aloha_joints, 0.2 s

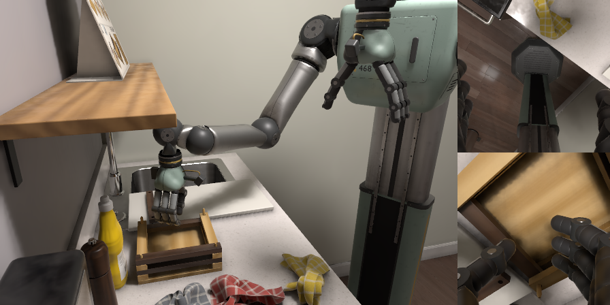R joints 30 10 -7 76 41 -109 -65, 611 -325 1009, 1 1 -100, 89 45 1, 37, tips 0 -28 145, 23 26 147, 0 26 147, -23 26 147. L joints 133 23 -104 120 -73 36 -82, 406 63 1327, 0 0 -100, 0 -100 0, 126, tips 0 76 145, 23 -74 147, 0 -74 147, -23 -74 147. Torso joints 939. Base. Camera 1057 343 1465, -66 -67 -33, -71 70 -1
[2.319, 0.406, -1.812, 2.098, -1.272, 0.622, -1.438, 1.00, 0.000, 0.076, 0.145, 0.023, -0.074, 0.147, 0.000, -0.074, 0.147, -0.023, -0.074, 0.147, 0.525, 0.178, -0.119, 1.330, 0.719, -1.908, -1.137, 0.29, 0.000, -0.028, 0.145, 0.023, 0.026, 0.147, 0.000, 0.026, 0.147, -0.023, 0.026, 0.147, 0.939, 0.000, 0.000, 0.000]

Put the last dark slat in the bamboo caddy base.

[2.319, 0.406, -1.812, 2.098, -1.272, 0.622, -1.438, 1.00, 0.000, 0.076, 0.145, 0.023, -0.074, 0.147, 0.000, -0.074, 0.147, -0.023, -0.074, 0.147, 0.512, 0.213, -0.093, 1.334, 0.766, -1.916, -1.062, 0.29, 0.000, -0.028, 0.145, 0.023, 0.026, 0.147, 0.000, 0.026, 0.147, -0.023, 0.027, 0.147, 0.939, 0.000, 0.000, 0.000]
